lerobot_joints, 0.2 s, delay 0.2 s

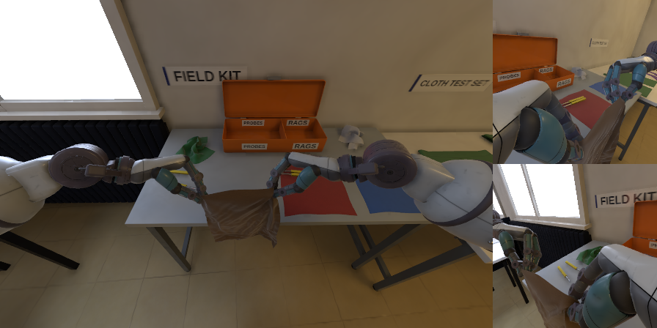R joints 59 68 -45 136 89 -41 34, 482 -80 1053, -29 62 -73, 85 52 10, 0, tips 21 57 150, 32 69 154, 6 68 153. L joints 69 78 -58 134 103 -34 21, 474 128 1050, -30 -61 -73, -85 53 -9, 0, tips 19 -51 154, 28 -66 155, 6 -62 155. Torso joints 481. Base. Head 0 45. Camera 196 0 1447, 71 0 -71, 0 -100 0
{"right_j1.pos": 59.0, "right_j2.pos": 68.1, "right_j3.pos": -44.8, "right_j4.pos": 135.6, "right_j5.pos": 88.5, "right_j6.pos": -41.3, "right_j7.pos": 34.0, "right_grip.pos": 0, "right_thumb_x.pos": 21.1, "right_thumb_y.pos": 56.7, "right_thumb_z.pos": 150.0, "right_index_x.pos": 31.6, "right_index_y.pos": 69.1, "right_index_z.pos": 154.0, "right_middle_x.pos": 5.8, "right_middle_y.pos": 68.1, "right_middle_z.pos": 153.5, "left_j1.pos": 69.1, "left_j2.pos": 78.1, "left_j3.pos": -57.7, "left_j4.pos": 134.4, "left_j5.pos": 103.1, "left_j6.pos": -34.4, "left_j7.pos": 20.7, "left_grip.pos": 0, "left_thumb_x.pos": 19.5, "left_thumb_y.pos": -50.6, "left_thumb_z.pos": 154.2, "left_index_x.pos": 28.0, "left_index_y.pos": -65.5, "left_index_z.pos": 155.3, "left_middle_x.pos": 6.3, "left_middle_y.pos": -62.3, "left_middle_z.pos": 155.3, "t1.pos": 481.2, "forward.pos": 0.0, "left.pos": 0.0, "turn_left.pos": 0.0, "pan.pos": 0.1, "tilt.pos": 45.1}

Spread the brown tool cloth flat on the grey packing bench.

{"right_j1.pos": 56.9, "right_j2.pos": 66.0, "right_j3.pos": -47.5, "right_j4.pos": 134.6, "right_j5.pos": 75.2, "right_j6.pos": -42.5, "right_j7.pos": 41.8, "right_grip.pos": 0, "right_thumb_x.pos": 24.4, "right_thumb_y.pos": 74.7, "right_thumb_z.pos": 141.8, "right_index_x.pos": 29.6, "right_index_y.pos": 52.9, "right_index_z.pos": 146.9, "right_middle_x.pos": 6.4, "right_middle_y.pos": 60.0, "right_middle_z.pos": 149.5, "left_j1.pos": 67.1, "left_j2.pos": 75.9, "left_j3.pos": -60.7, "left_j4.pos": 133.4, "left_j5.pos": 87.4, "left_j6.pos": -33.4, "left_j7.pos": 31.2, "left_grip.pos": 0, "left_thumb_x.pos": 24.7, "left_thumb_y.pos": -84.1, "left_thumb_z.pos": 140.1, "left_index_x.pos": 28.8, "left_index_y.pos": -43.0, "left_index_z.pos": 145.2, "left_middle_x.pos": 6.6, "left_middle_y.pos": -50.9, "left_middle_z.pos": 149.3, "t1.pos": 481.3, "forward.pos": 0.0, "left.pos": 0.0, "turn_left.pos": 0.0, "pan.pos": 0.1, "tilt.pos": 45.0}
